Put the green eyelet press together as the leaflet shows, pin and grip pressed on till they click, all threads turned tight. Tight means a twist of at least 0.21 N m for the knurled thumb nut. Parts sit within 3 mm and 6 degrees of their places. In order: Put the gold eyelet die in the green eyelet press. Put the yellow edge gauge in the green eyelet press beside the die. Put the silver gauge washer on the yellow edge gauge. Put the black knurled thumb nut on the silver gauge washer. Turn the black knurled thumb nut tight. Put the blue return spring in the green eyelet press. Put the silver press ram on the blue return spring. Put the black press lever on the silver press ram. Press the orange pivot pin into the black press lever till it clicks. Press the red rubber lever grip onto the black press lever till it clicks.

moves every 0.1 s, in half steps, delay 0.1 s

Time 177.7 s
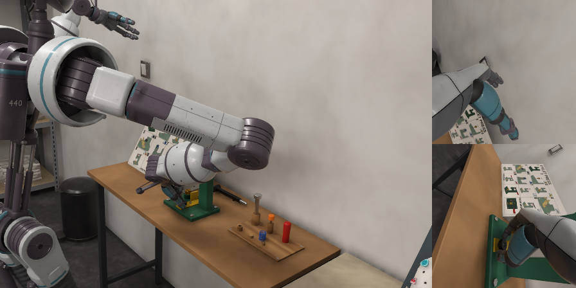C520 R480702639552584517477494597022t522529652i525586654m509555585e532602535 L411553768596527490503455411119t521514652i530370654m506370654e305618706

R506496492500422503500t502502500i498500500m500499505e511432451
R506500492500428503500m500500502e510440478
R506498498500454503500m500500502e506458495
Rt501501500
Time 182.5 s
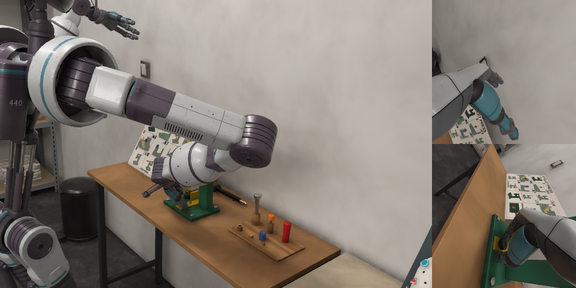C520 R480702639549583525463495593024t521528653i522590655m509555589e532599531 L411553768596527490504455411119t521514652i530370654m506370654e305618706

R506500492498428504500
R506498498498454504500m500500502
hold
hold
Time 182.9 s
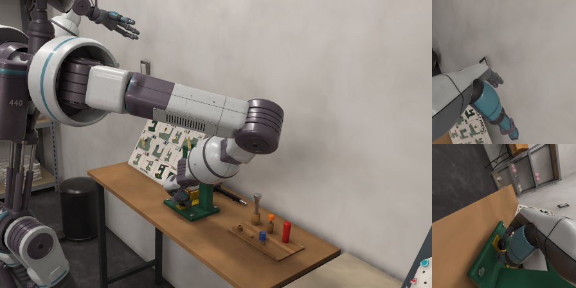C520 R480702639533584544425495566022t521529653i522588655m509554592e534587525 L411552768596527490504455411119t521514652i530370654m506370654e305618706

hold
hold
hold
Rt500504500i500497500
R500500500500502500500t500505500i501495500
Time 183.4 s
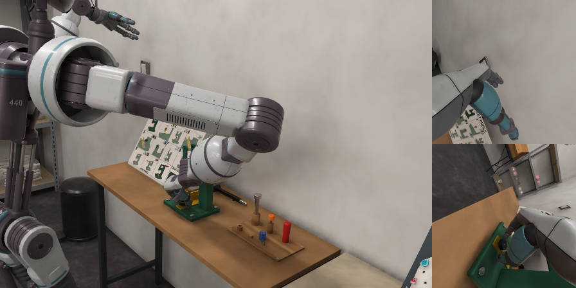C520 R480702639531584544424494565022t521529653i522588655m509554593e534587525 L411553768596527490504455411119t521514652i530370654m506370654e305618706

Rt500505500
R500500500500502500500t500505500i499500500
R500500500500504500500t500504500i500501500
Rt500504500
